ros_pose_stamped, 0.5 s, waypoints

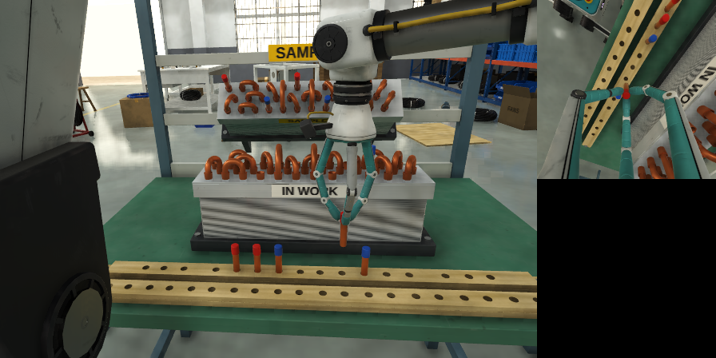R 440 -261 116, 0 0 -100, 100 -1 0, 11, tips 0 -13 199, 10 6 199, -10 5 199. Base. Camera -121 -179 405, 93 9 -36, 8 -100 -3
pose: {position: {x: 0.4404, y: -0.2612, z: 0.1157}, orientation: {x: 0.709, y: 0.705, z: 0.003, w: 0.000}}
gripper: {position: 0.0109}
thumb: {thumb_x: 0.0000, thumb_y: -0.0127, thumb_z: 0.1989}
index: {index_x: 0.0104, index_y: 0.0057, index_z: 0.1993}
middle: {middle_x: -0.0096, middle_y: 0.0054, middle_z: 0.1994}
base: {forward: 0.0000, left: 0.0000, turn_left: 0.000}

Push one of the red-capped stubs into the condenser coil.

pose: {position: {x: 0.4834, y: -0.2673, z: 0.2509}, orientation: {x: 0.709, y: 0.705, z: 0.000, w: -0.001}}
gripper: {position: 0.0000}
thumb: {thumb_x: 0.0000, thumb_y: -0.0079, thumb_z: 0.1975}
index: {index_x: 0.0019, index_y: 0.0009, index_z: 0.1961}
middle: {middle_x: -0.0017, middle_y: 0.0014, middle_z: 0.1965}
